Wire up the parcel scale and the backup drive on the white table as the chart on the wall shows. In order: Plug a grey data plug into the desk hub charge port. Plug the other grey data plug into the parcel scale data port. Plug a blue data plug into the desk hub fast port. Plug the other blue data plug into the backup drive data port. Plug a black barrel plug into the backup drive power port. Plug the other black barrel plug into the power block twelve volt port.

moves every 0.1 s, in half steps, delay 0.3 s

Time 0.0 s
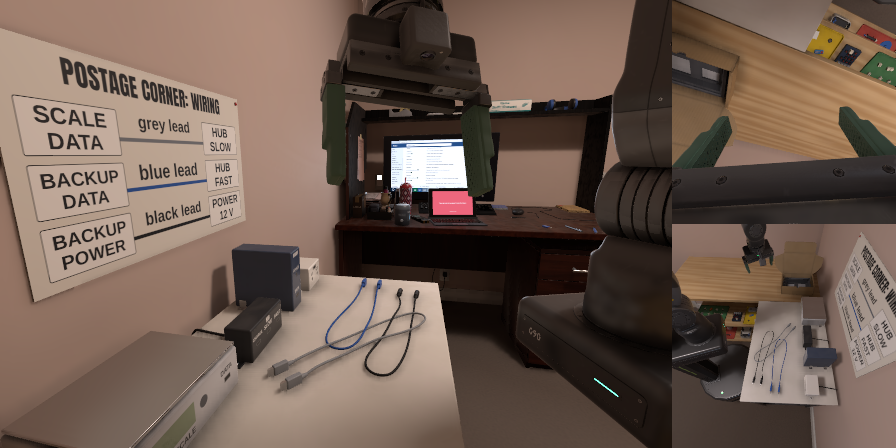C512 R516508313499590456597511521110e598412353

hold
R501500506500498502500
R500500522506492509500
R497498549517482523500
R497496578527468535500
R497492600539456543500
R498484616548446550500
R499474620555438550500
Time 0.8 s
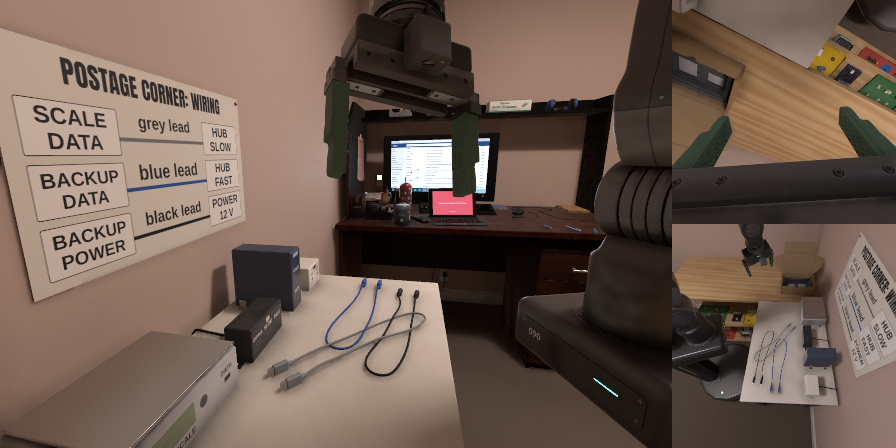C512 R515508320492593464593520532110e601411354

R500466614560434547500
R503462599561436541500
R505462578557444532500
R505468558547454523500
R503478536534468516500
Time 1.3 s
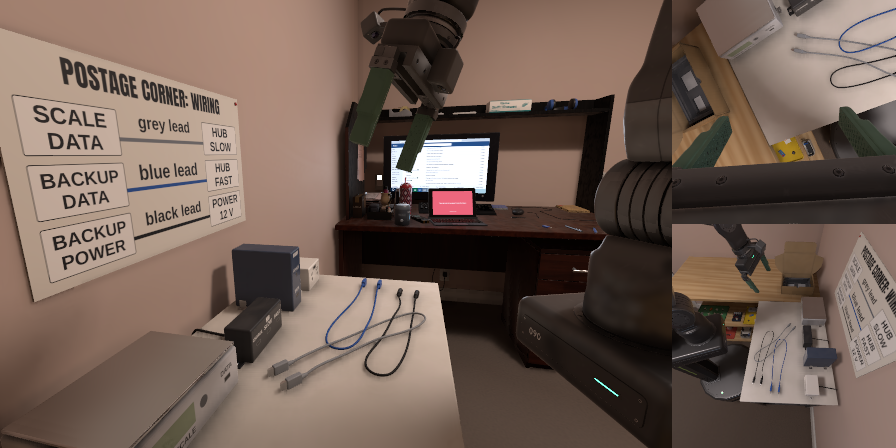C512 R515502350461592496548524584110e619411361

R502488518518484509500
R499496506507496503500
hold
hold
hold
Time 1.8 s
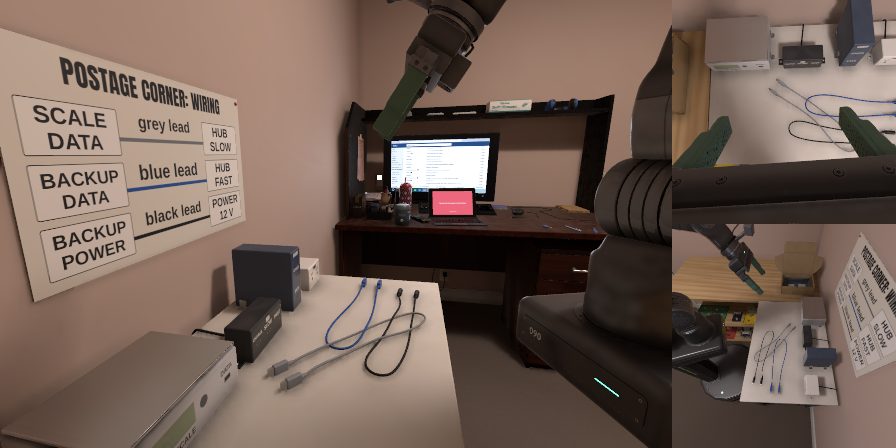C512 R516496361446584509517500599110e632413364

R500502500
R500508500e500508500
R500516500e500516500
R500524498e500526500
R500530498e500532500
R500538500e500538500
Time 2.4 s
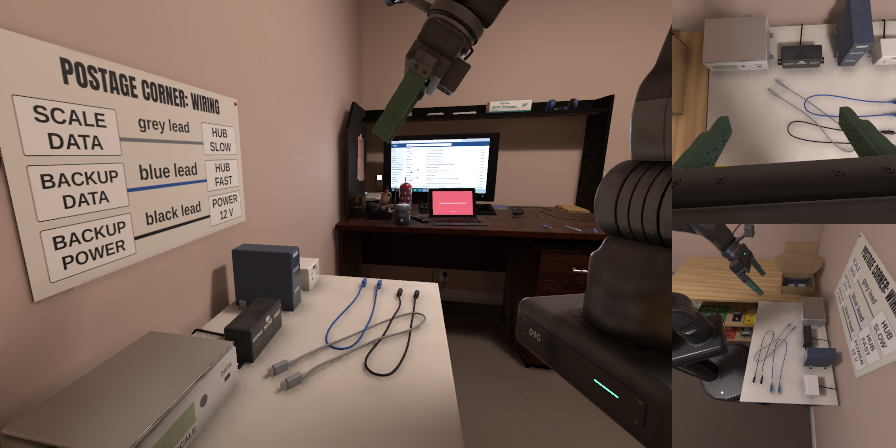C512 R516497361446584510518500598110e632413364

R500546500e498540498
R500550500e496540499
R498544500e498540498
R500542500e500540500
R500542500e500540500
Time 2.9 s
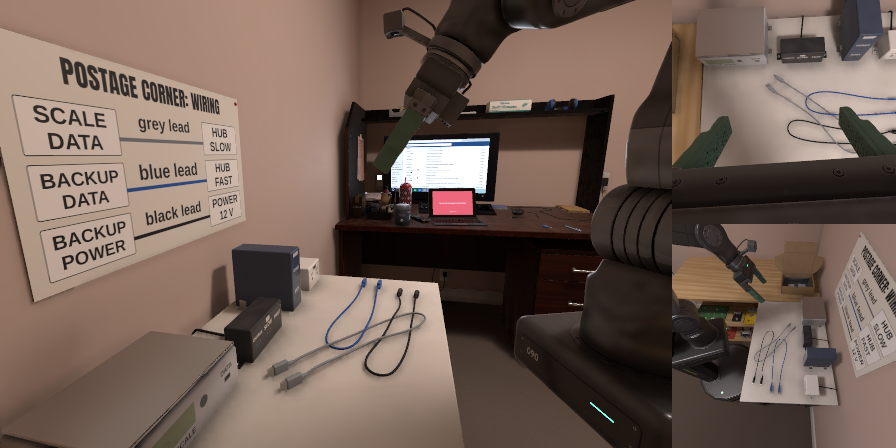C512 R516508361446584509518500598110e632422364

R500538500e502540500
R500538500e500540500
R500538500e500540500
R500542500e500540500
R500540500e500542500
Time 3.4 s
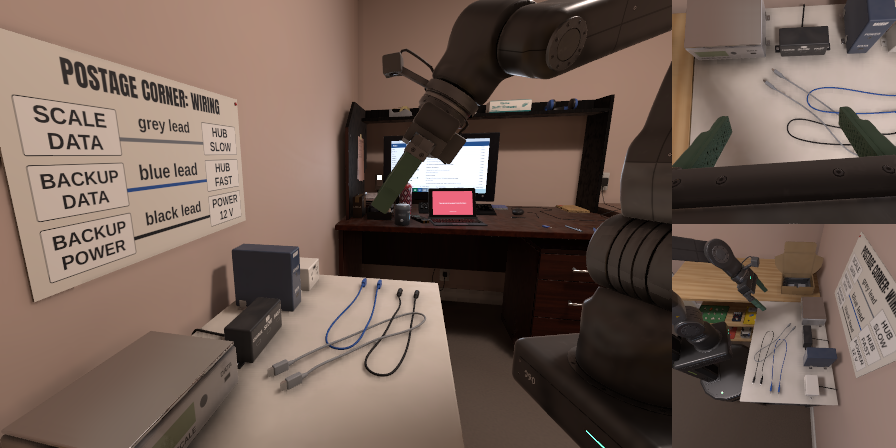C512 R516519361446584510518500598110e631433364

R500542500e500542500
R500540500e500542500
R500540500e500542500
R500540500e500542500
R500540500e500542500
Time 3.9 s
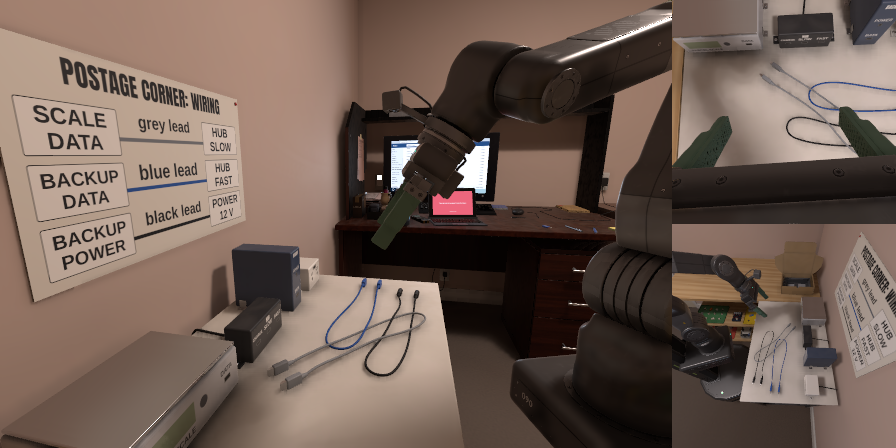C512 R516530361446584510518500598110e631444364

R500542500e500542500
R500542500e500542500
R500540500e500542500
R500540500e500542500
R500542500e498542500
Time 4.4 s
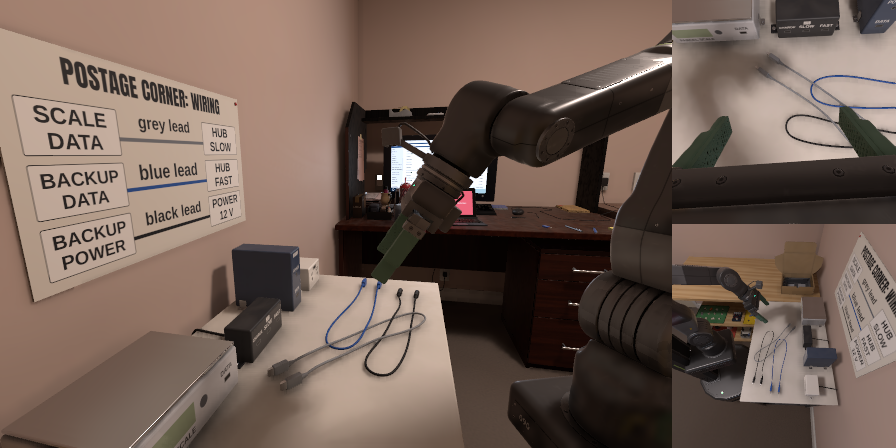C512 R516541361446584510518500598110e631455364

R500542500e500542500
R500542500e500542500
R500540500e500542500
R500540500e500542500
R500542500e498542500
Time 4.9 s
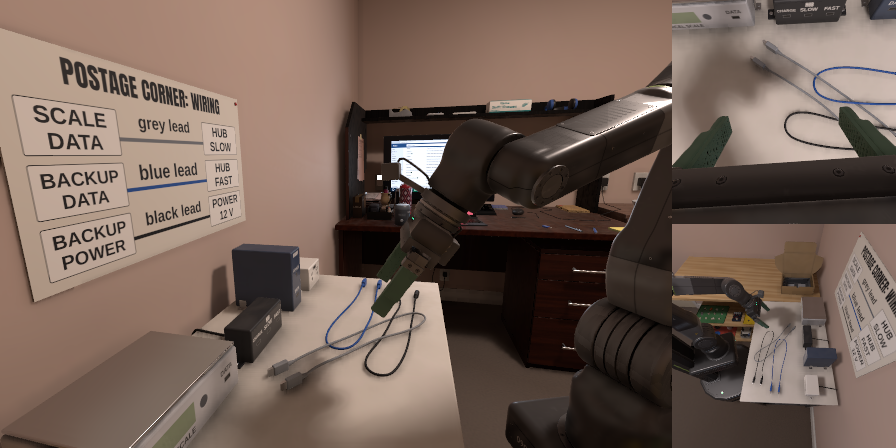C512 R516553361446584510518500598110e631467364

R500540500e500542500
R500534500e502542502
R500526498e504540501
R498518498e502528502
R498510500
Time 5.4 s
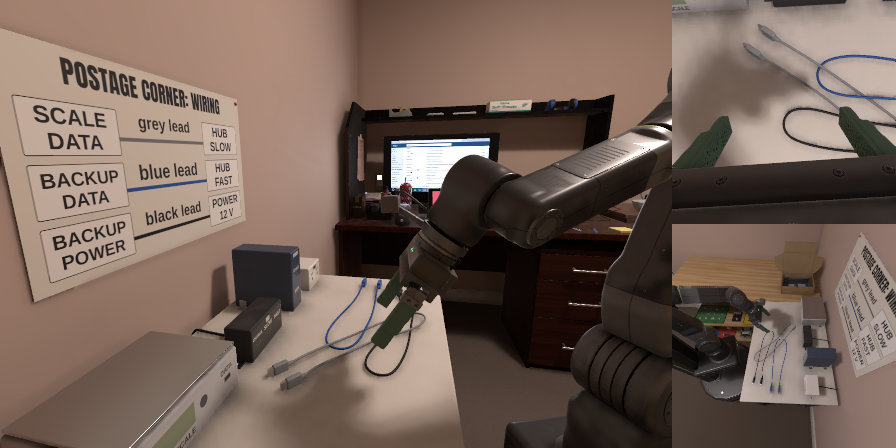C512 R516564361446584510518500598110e631478364

hold
hold
hold
R498502500500498500460
R484502503500486502460
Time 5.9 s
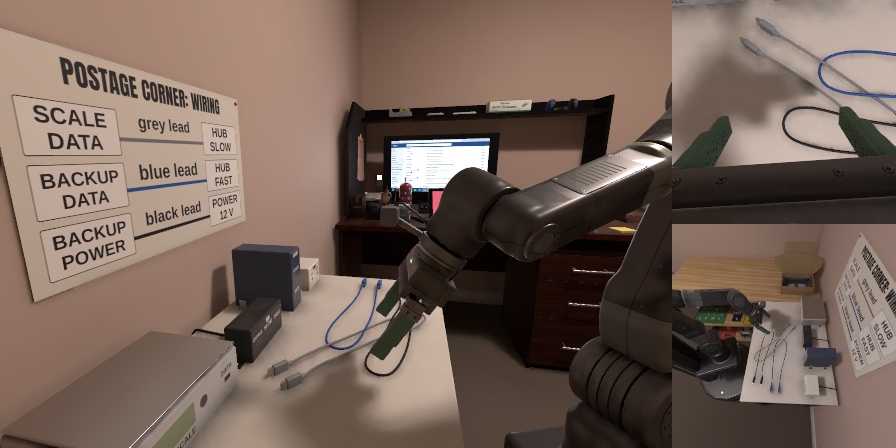C512 R516567361446584510518500598110e632484364

R469502506501472504460
R459502510501466504500
R457500510501466506460
R459502510499466506460
R461502510499466506460
R459500510499466506473
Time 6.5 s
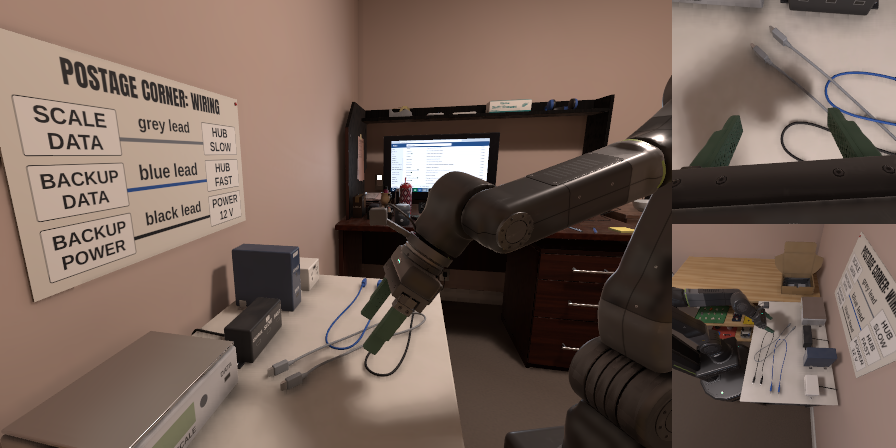C512 R510567362444583500501500600076e628483361

R459500510499466504500
R459502510499464504500
R457502510499464506500
R457502510499466506500
R457502510497466505500
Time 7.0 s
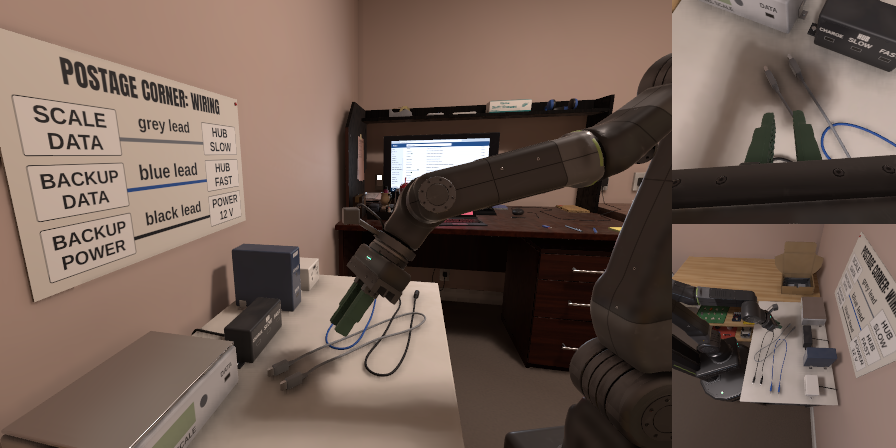C512 R499568365442580481469501595017e615482358

R458504512497466505500
R460508512497468505500
R475506507498480502500
hold
hold
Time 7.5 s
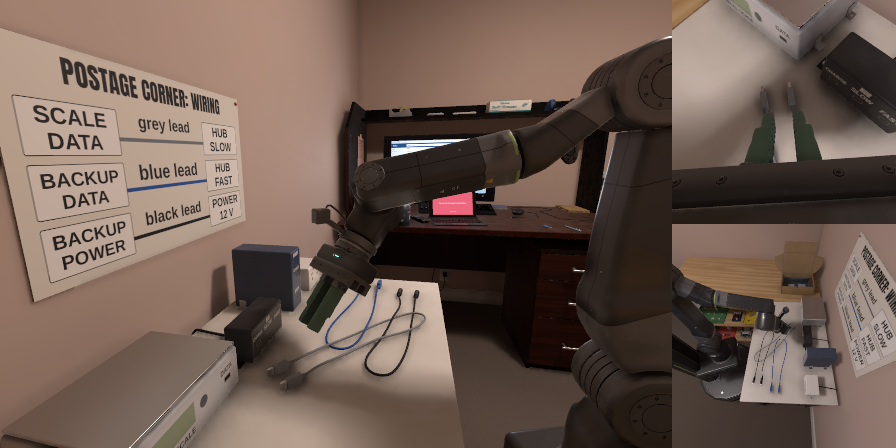C512 R487568368448576461440500580017e597483361

hold
hold
hold
hold
R502498498
hold
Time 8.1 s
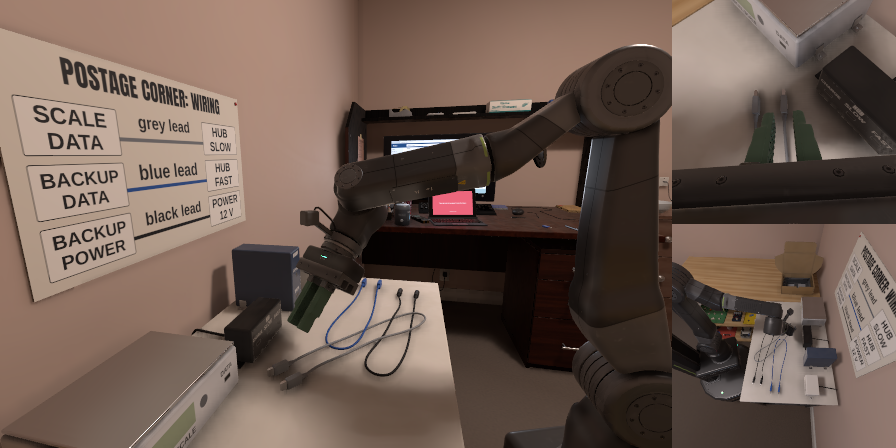C512 R484569369451575456434500575017e591484363

hold
R502500500
hold
R501502494495500495500
R496506480483502487500
R492514471476504480500
R489518465473504477500
R487524466476504480500
R487532474483504485500
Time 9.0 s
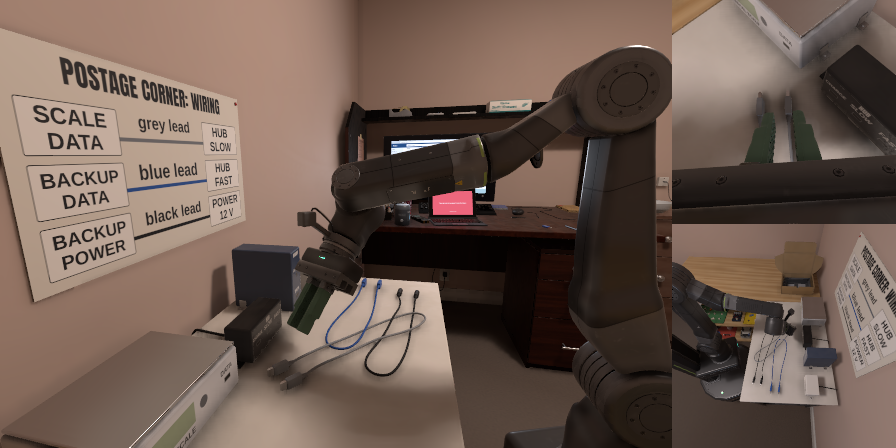C512 R484570367454575453434507575017e589484364

R491532483490502492500
R496522493
R500512500
R497504505
R494502509
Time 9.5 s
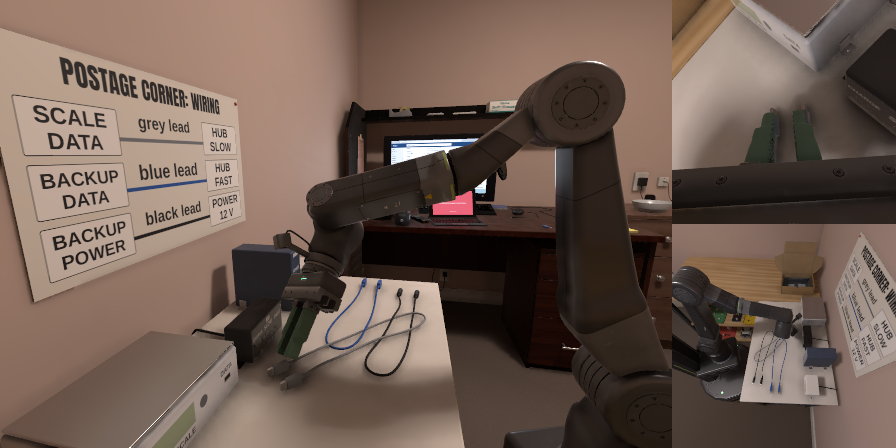C512 R480577360464572441440531574017e578488366

R492502512502500502500
R494506509510500508500
R495508507522500516500
R498512502529500521500
R502514500529500523500
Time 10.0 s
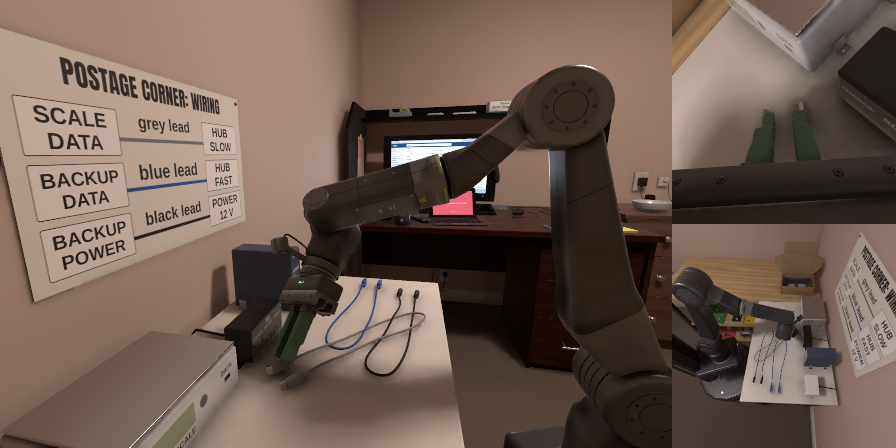C512 R479578362463571440440530574017e576488367

R504514497529500523500
R502510500529500523500
R500506500529500523500
R499502504529500523500
R495500507524500520500
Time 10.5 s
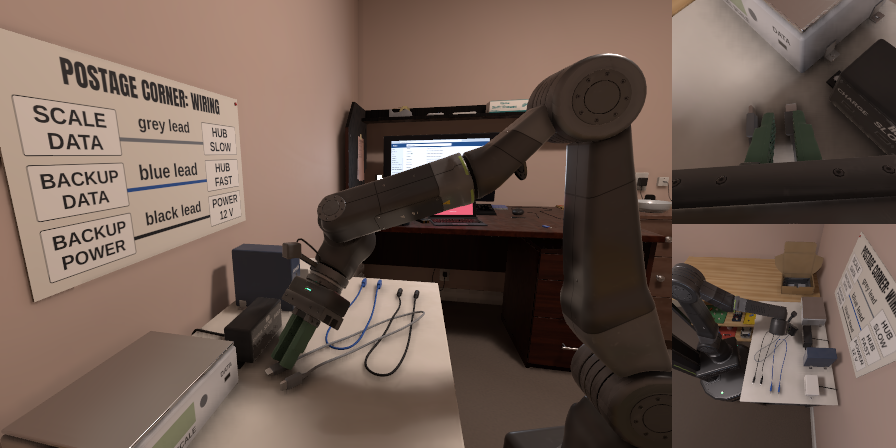C512 R478581363449575458437501577017e583486363

R494498509517500513500
R492498510
R494500509502502502500
R495502507495502497500
R499504504486500489500
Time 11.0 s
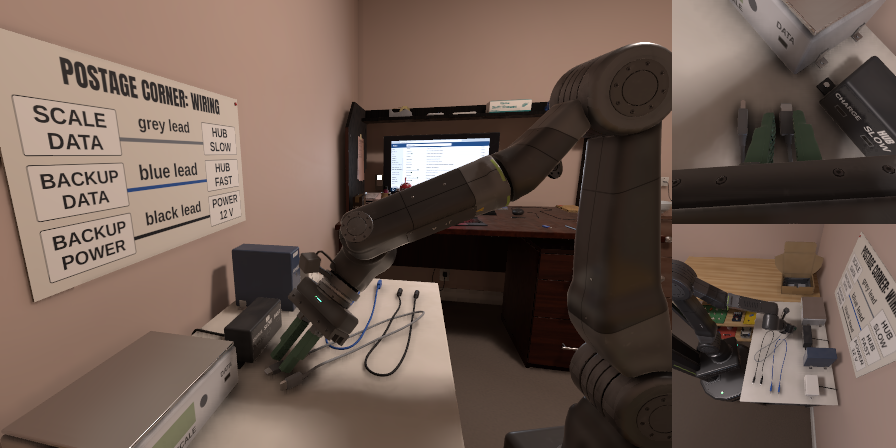C512 R477582364436572474439472574017e588484360

R498506502476500480500
R498506502471500477500
R500502502478500482500
R502500500
hold
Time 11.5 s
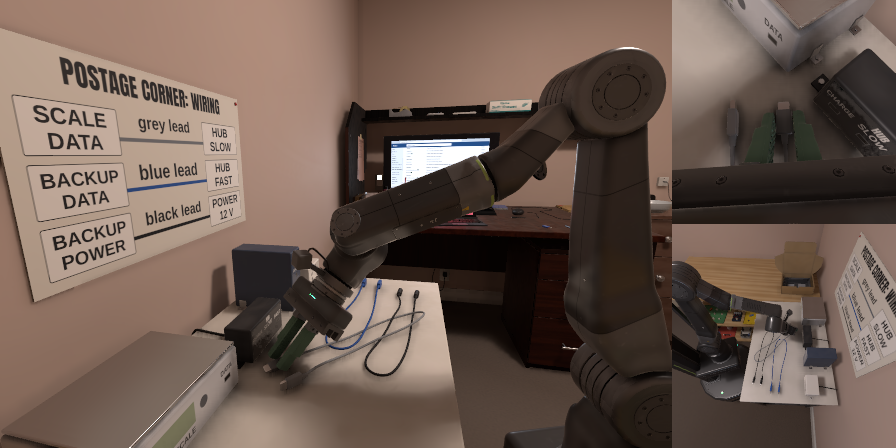C512 R476583365441574468438484577017e584485362

hold
R502500500500498500491
R502498500500498500491
R500498500500500500482
hold
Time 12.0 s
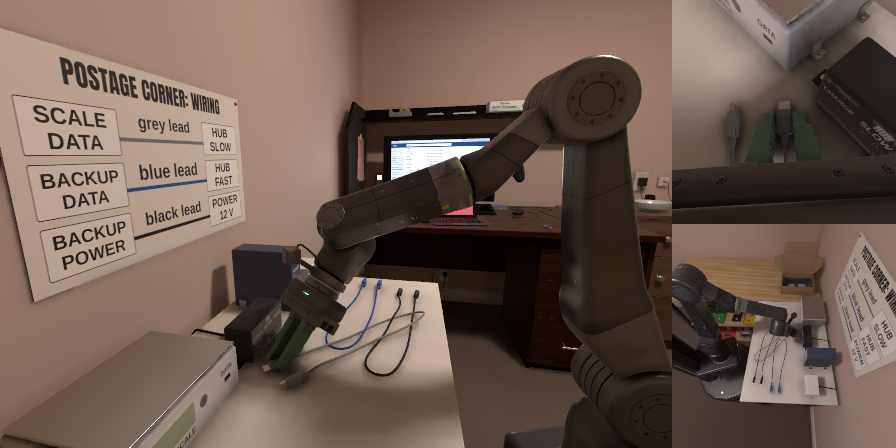C512 R475583366447575461437496578017e580487364

hold
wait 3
R508478498500504500500
R516456499498510500500
R523450504498520500500
R526460509498530500500
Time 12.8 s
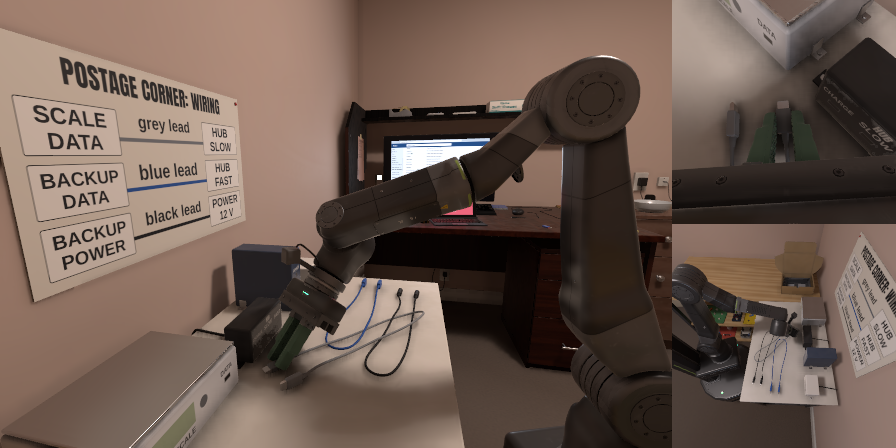C512 R475583366448575461437496577015e580487364

R527472511498534500500
R525482511498534500500
R523490514498536498500
R520494517498536498500
R516498517500536500500
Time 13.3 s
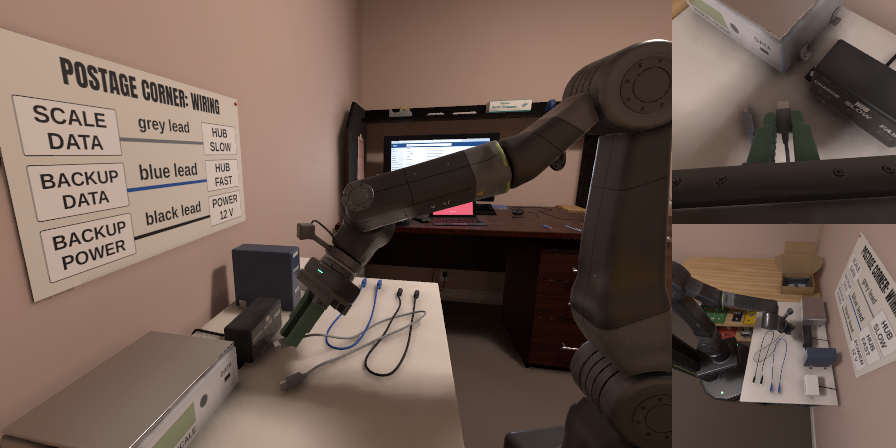C512 R481573367440575471454498589015e594483361

R512500520500536500500
R508504521498536500500
R504508522498536500500
R498510523498536502500
R490514524498534502500
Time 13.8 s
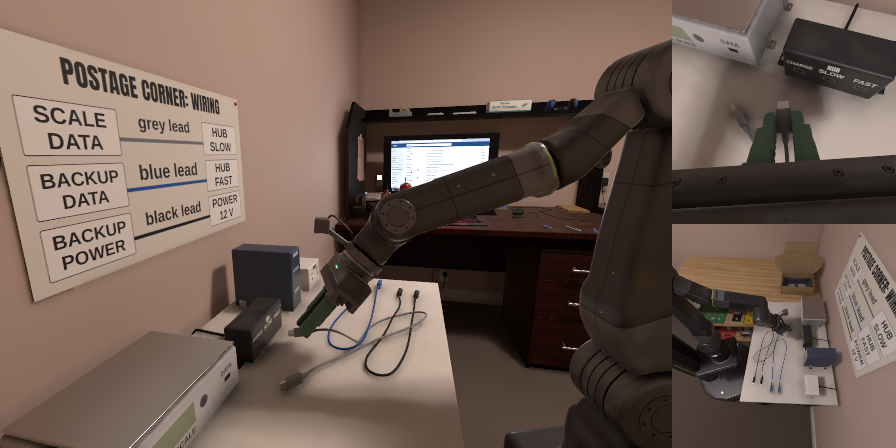C512 R486572372434575491486499599015e603482359

R478522523498530502500
R471528520498524502500
R480520512
hold
hold
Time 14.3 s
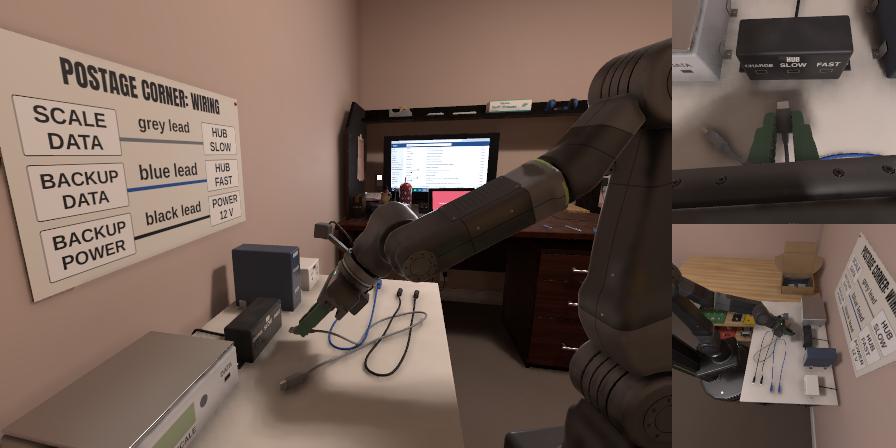C512 R484575378434574511517501599015e599483358

hold
R491498506502502502500
R480500512
R478500511502502502500
R479500508
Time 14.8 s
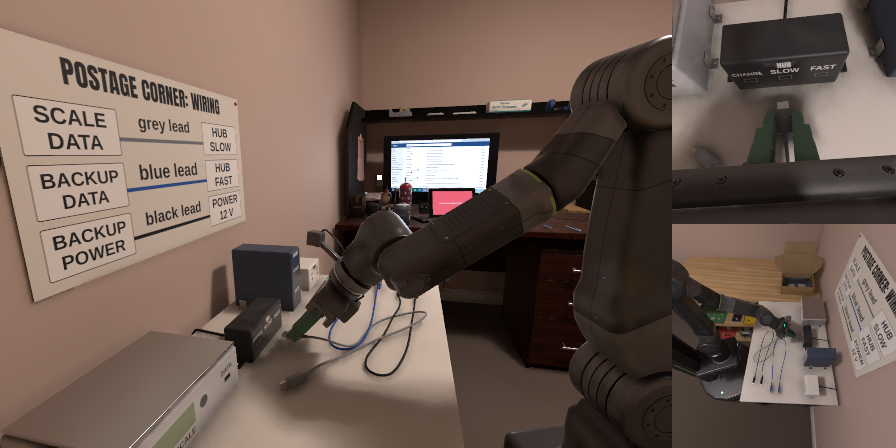C512 R481578380434574514522502598015e594483358

R485498505
R487498505
R488498502
R486500503
R486498503
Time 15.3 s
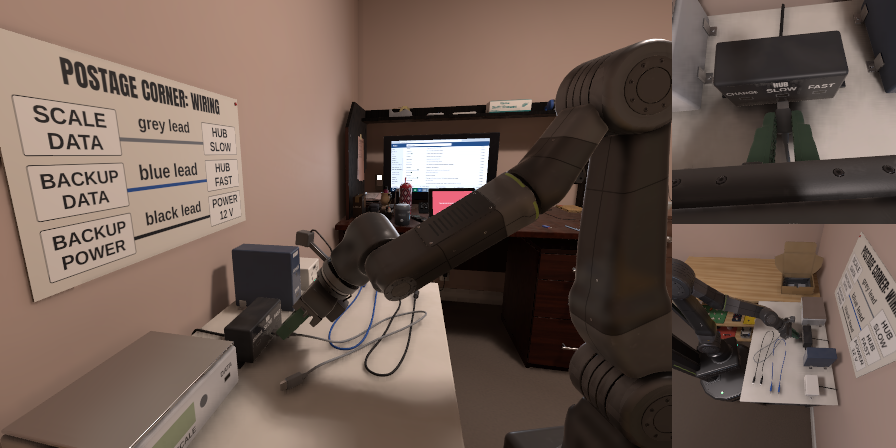C512 R476578382434573516523500597015e589484358

R484498503
R482500503
R482500503
R486500503
hold
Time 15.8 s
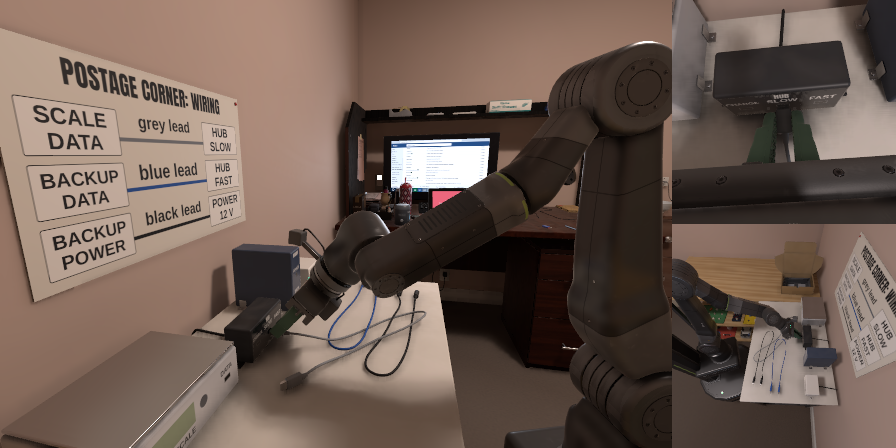C512 R473578383434574516524500597015e587485358

hold
R496500501
R502500500
R504500499
hold
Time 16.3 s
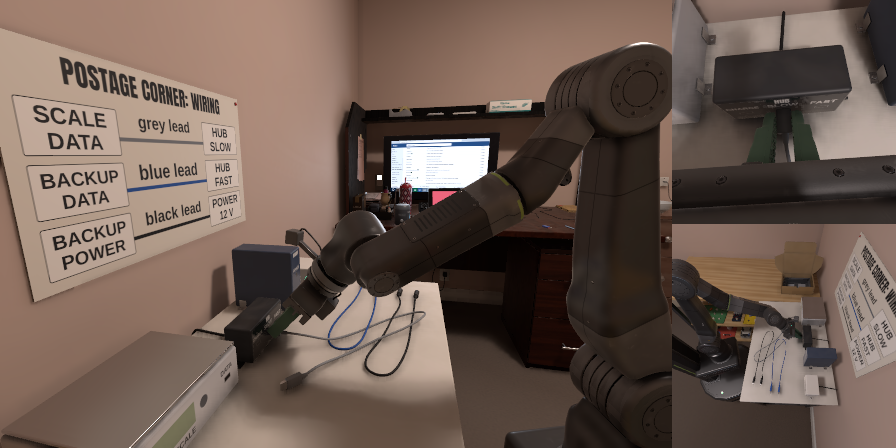C512 R472578383434574516524500597015e586485358

R504498499
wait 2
R504498499500500498511
hold
R504500499500500500500
hold
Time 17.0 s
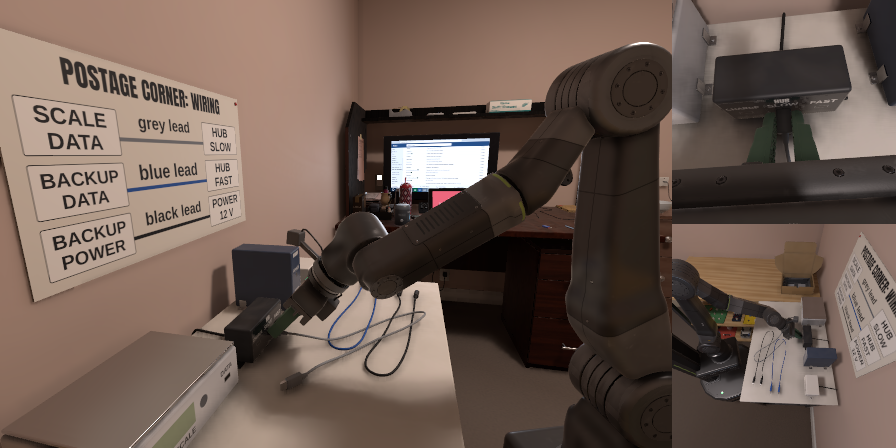C512 R472578383433573516523500597015e586485359

hold
R502498500
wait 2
R521482494500498500500
R540464488500496500500
R553452481500486500500
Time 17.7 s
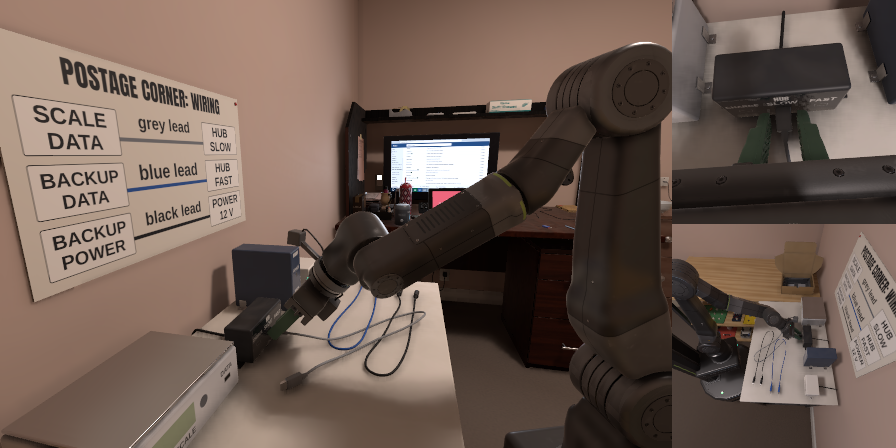C512 R472578383434573516523500597026e586485359

R554456475500476498500
R541468472500470498500
R527484472500466498492
R515494473500464498500
R509498474500464498500
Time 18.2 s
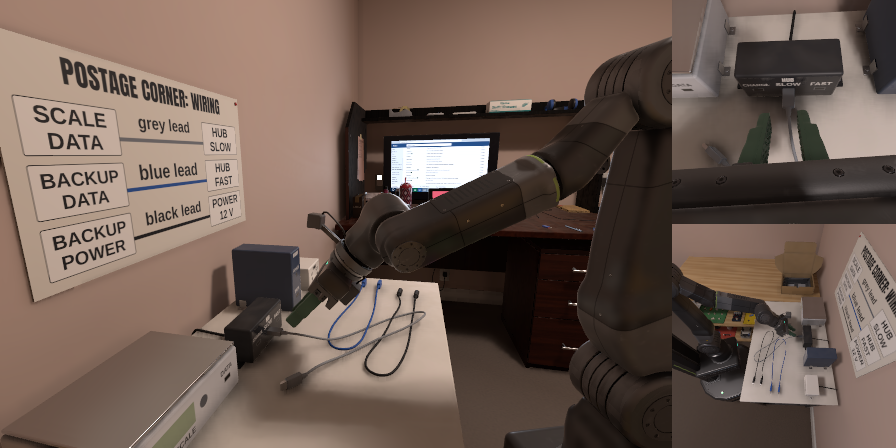C512 R482570379433573509513500599026e601482358

R507500474501464496500
R507500474502464498500
R507502474500466498500
R508502476500466498500
R506502476502464498500
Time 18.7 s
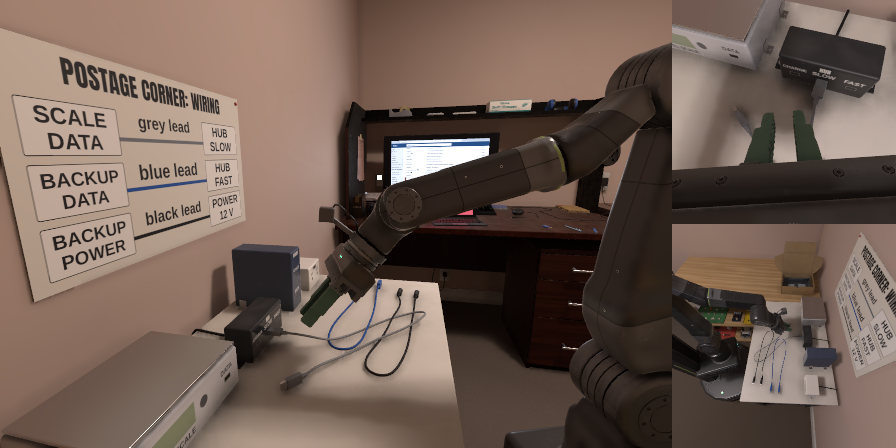C512 R487567372435575487481500598018e606482359

R509502474500464498500
R511504471500464498500
R513504473500468500500
R509502484500480500500
R505500495
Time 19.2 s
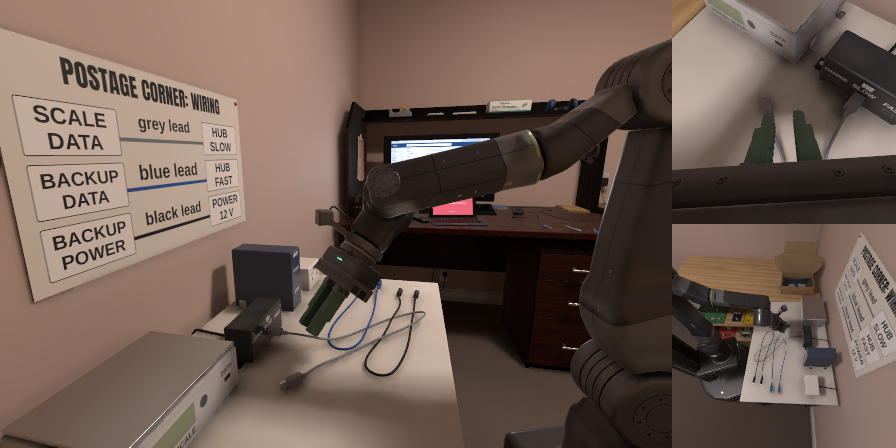C512 R489568365443576467450500587018e603482360

hold
hold
R489506498512500508500
R477512496524500518500
R468516494529500523500
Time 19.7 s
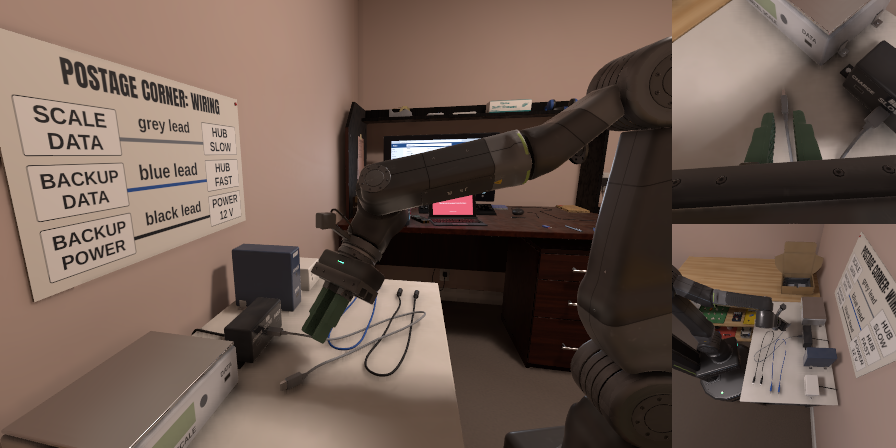C512 R490569361449576459437500578018e600482360

R466520492527500523500
R469528490520500517500
R478534490512500510500
R489528496507500505500
R498518498
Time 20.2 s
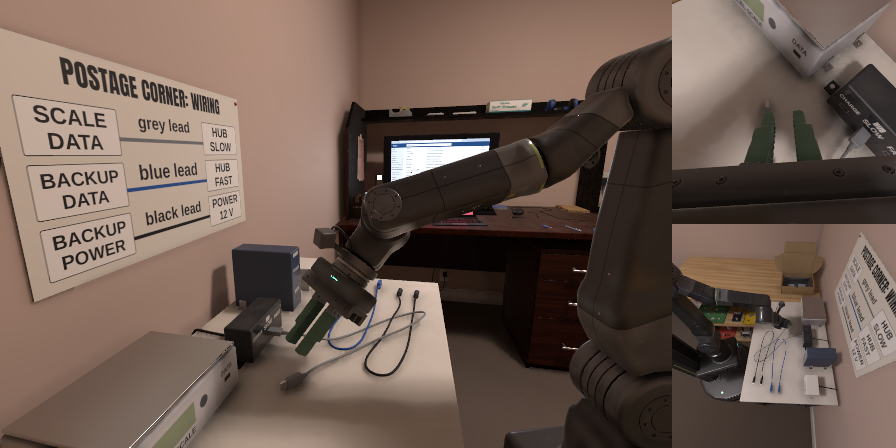C512 R483573360437574474439474575018e600482359

R503508495
R509502492
R510502488498500498500
R510504488495500497500
R508506490486500489500
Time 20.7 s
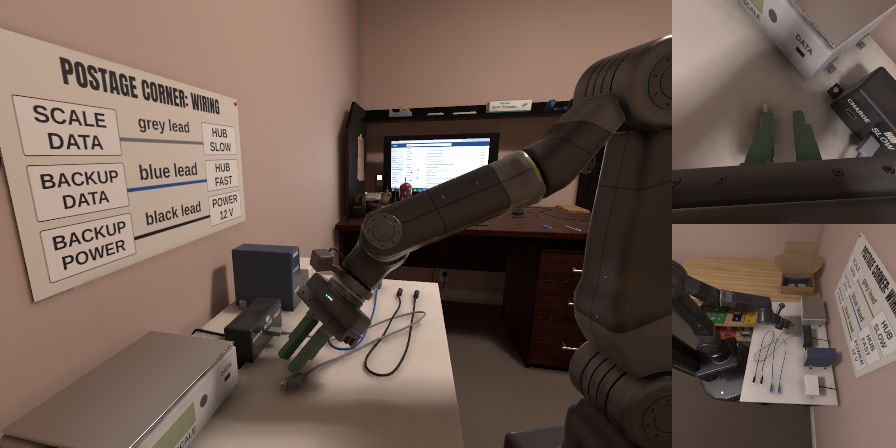C512 R481578358435572478440469574017e595483358

R507510495475500478500
R504514497473500475500
R500514500473500475500
R498514500471500475500
R500510502471500477500
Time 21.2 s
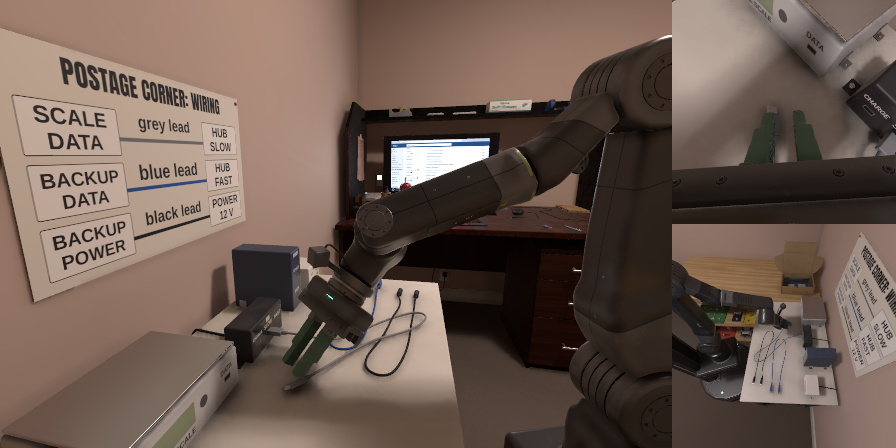C512 R483579356442575468438485577018e595483359

R504502497471500477500
R507498493473500477500
R508498490480500483500
R510500490488500492500
R508500490
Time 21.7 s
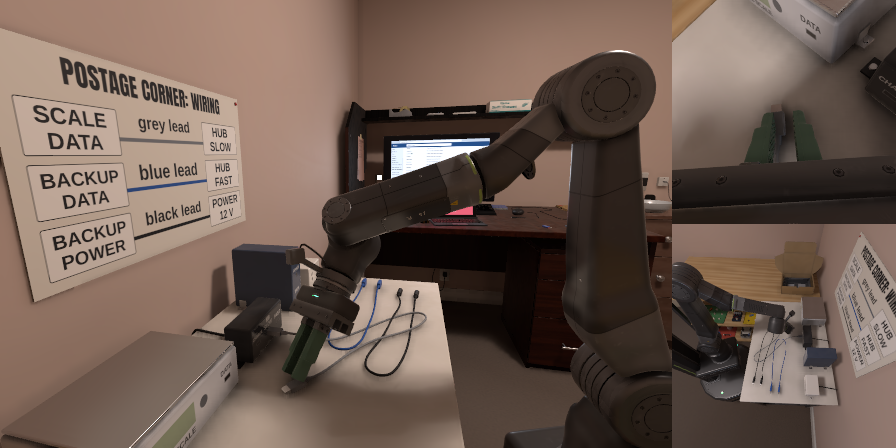C512 R483582356459575448439520577018e583486363

R509500492500498500500
R507502495510498508500
R503504495522500516500
R504504497527500521500
R504504497527500521500
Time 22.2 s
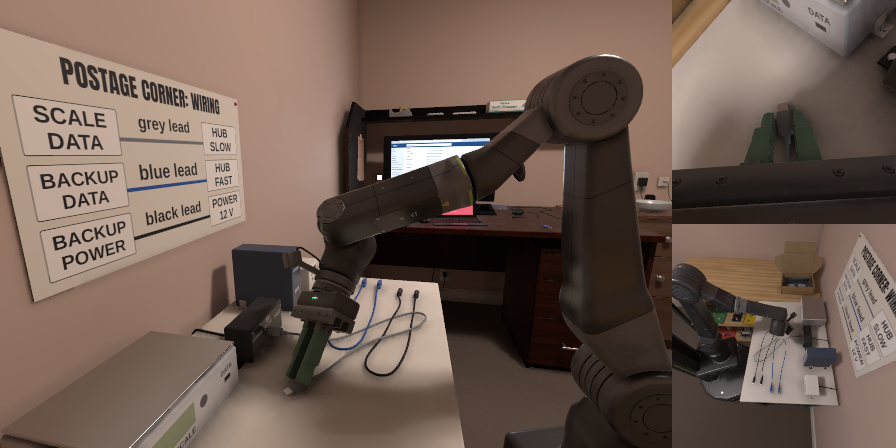C512 R485582354463573443440528575018e581486364

R502502500517500515500
hold
hold
R502500500500500500482
hold
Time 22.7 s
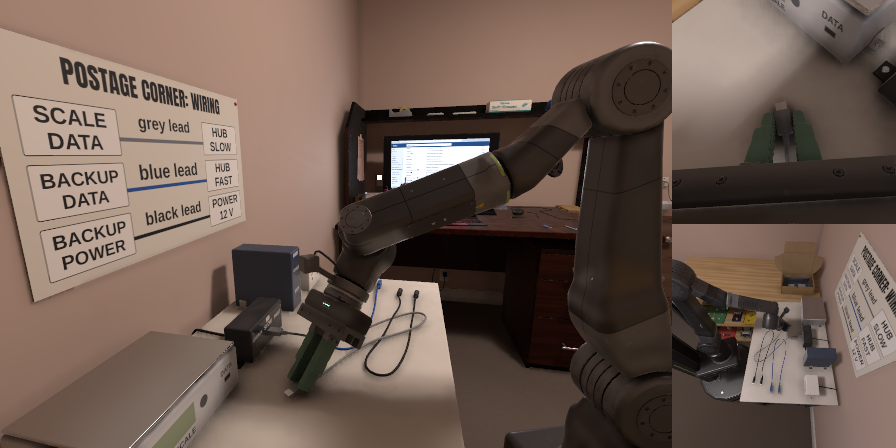C512 R486583353451576457437503578018e589484360

hold
R500500500
hold
hold
hold
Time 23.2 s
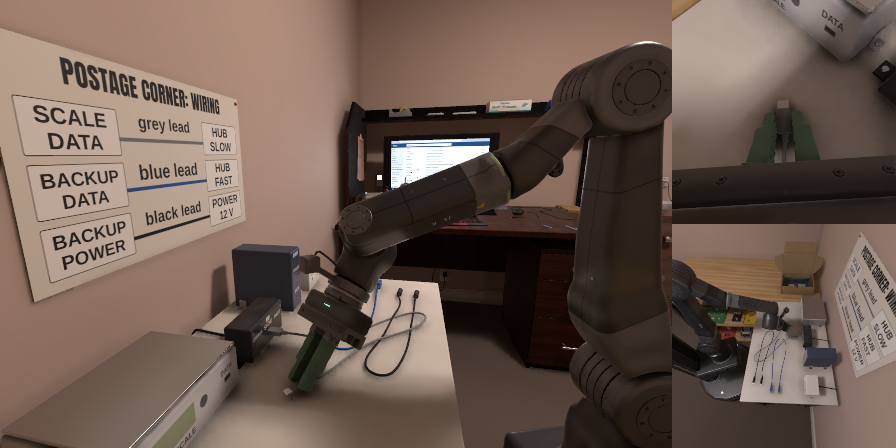C512 R486583353451576457437503578015e589484360

hold
R500476500500504500500
R498454498500510500500
R497450494502520500500
R494460491502530500500
R492470489502536502500
R494482491502536502500
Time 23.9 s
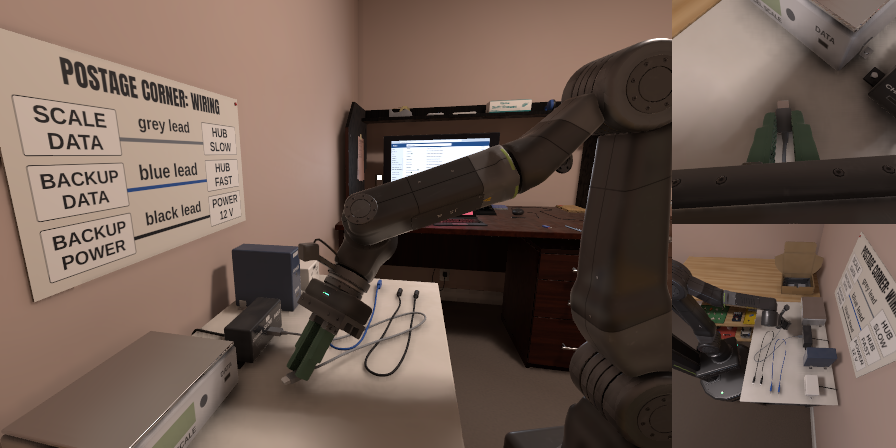C512 R485577353449576460441503581015e592484360

R494488489500536502500
R492494489500536502500
R490496490502536502500
R491500487502534502500
R489502488500534502500
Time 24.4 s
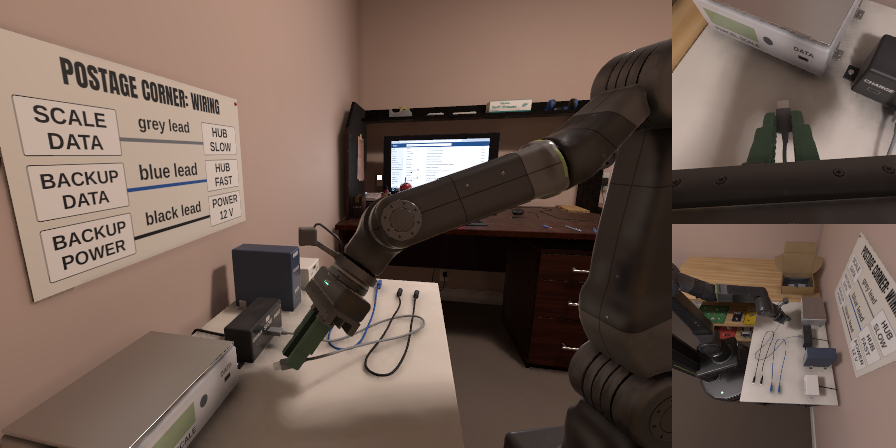C512 R483571350439577480470502596015e600482357

R487504488500536502500
R482508489500536500500
R478514492500534500500
R469520498502530502500
R465526501502524502500
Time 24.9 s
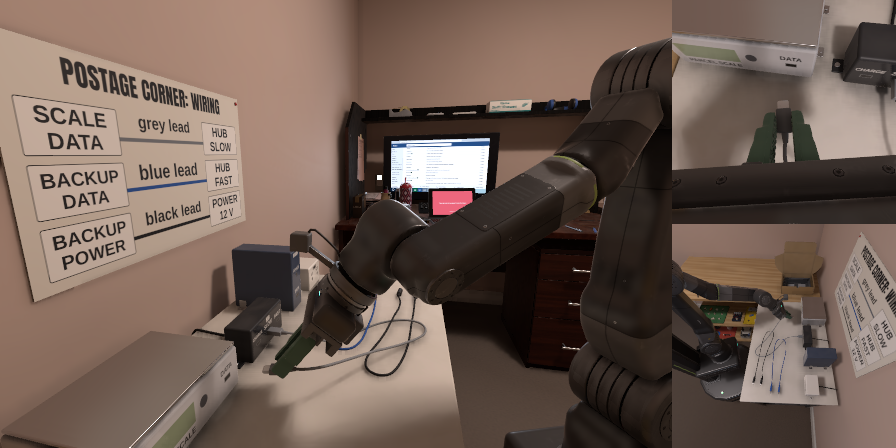C512 R480572347436576502503500600015e598483355

R476518503
hold
R500498502
hold
R502500500500502500500
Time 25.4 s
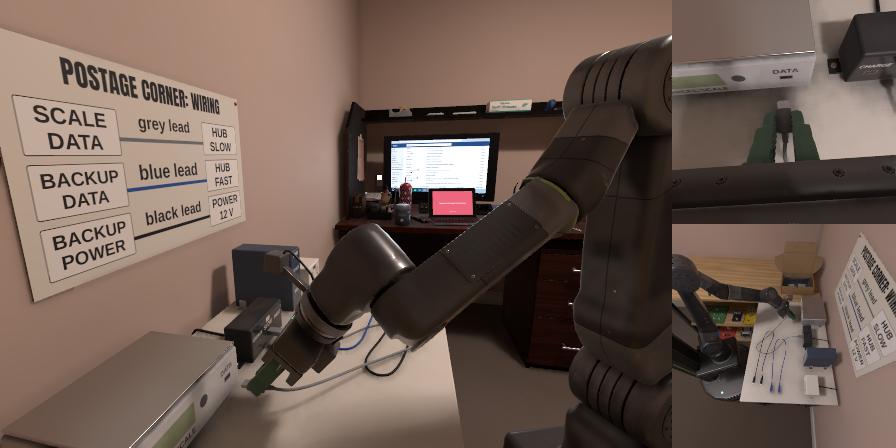C512 R473577347437576516523499597015e587485350

hold
R495498505501498504500
R484498513500496510500
R478500514500496510500
R479500508
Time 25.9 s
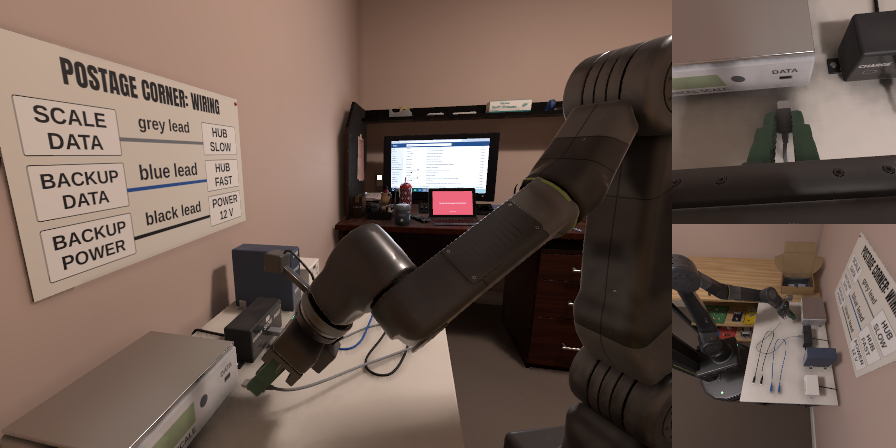C512 R473577347437576516523499597015e587485350

R483498505
R486498503500500502500
R486498503
R486498503
R487498505
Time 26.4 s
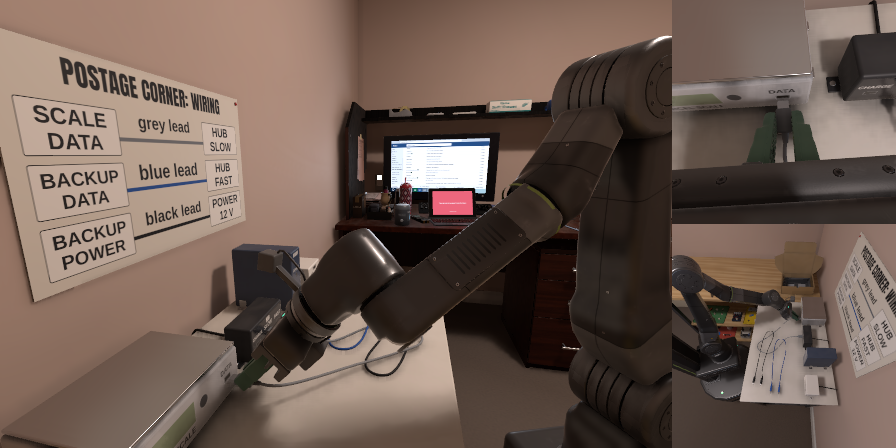C512 R467577349433572515521500598015e584486351

R482498503
R480498504
R478498504
hold
hold
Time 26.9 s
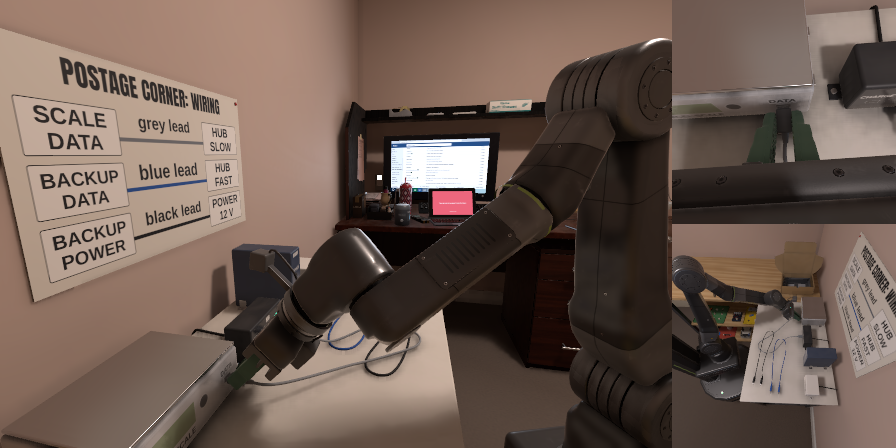C512 R465577350433573515521500598015e581487350

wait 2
R494498501
R500498500
R504498499
R504498499
R504498499
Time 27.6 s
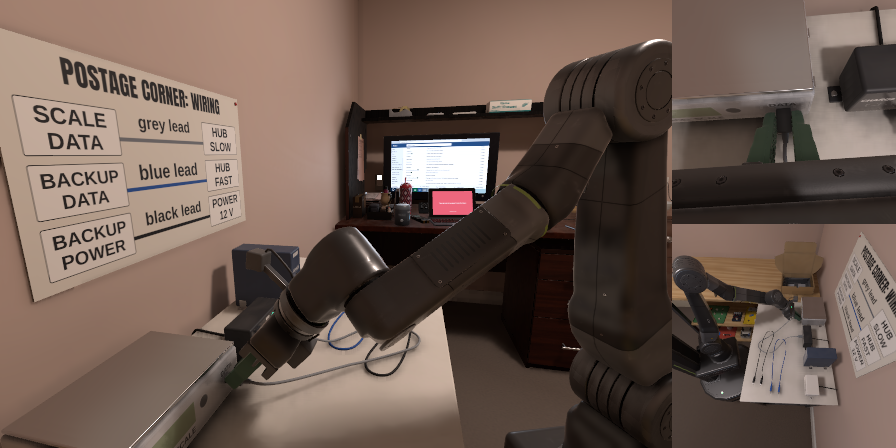C512 R464577350433573515521500598015e580487350

hold
hold
R504498499500500500511
hold
hold
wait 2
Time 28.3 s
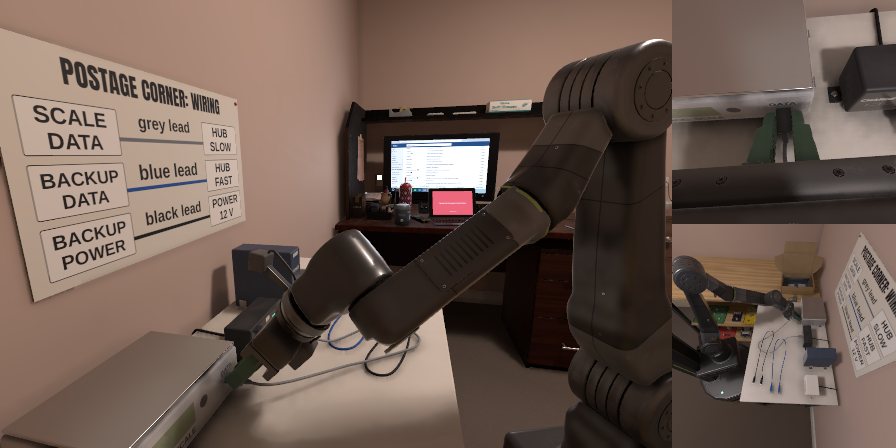C512 R464577350432572515521500598015e581487350

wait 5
R500498502
hold
R502498502
hold
hold
